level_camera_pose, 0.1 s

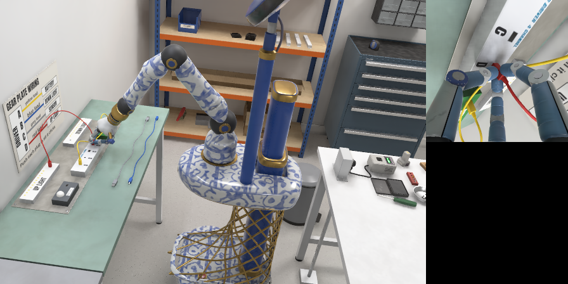R -444 991 1452, -60 80 7, -79 -61 7, 5, tips 0 -7 144, 12 7 145, -9 6 146. Base. Camera 1895, 5 55 84, 100 -9 0
R389748613440580507421439507005t500500500i500500500m500500500 B500500500

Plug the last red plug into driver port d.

R388750613441580508420440506015t500511494i469486476m531487475
